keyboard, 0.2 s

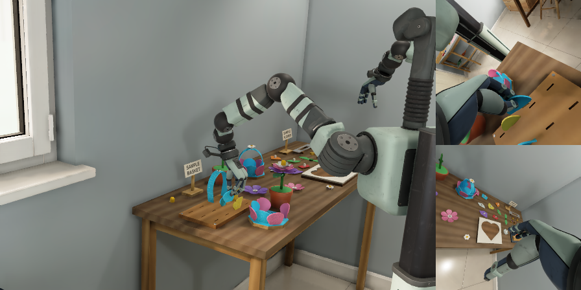R 592 262 1809, 0 100 0, -28 0 96, 81, tips 13 -10 103, 18 89 104, 3 90 105, -11 90 102. L 75 553 1538, -19 97 12, -81 -22 54, 0, tips 12 -33 105, 20 -43 106, 5 -46 105, -8 -34 54. Base. Camera 653, 1 24 97, 100 -5 0

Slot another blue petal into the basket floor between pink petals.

L> d20 r14 s4 thumb 1 -1 -1 middle 0 1 0 ring 0 0 -1
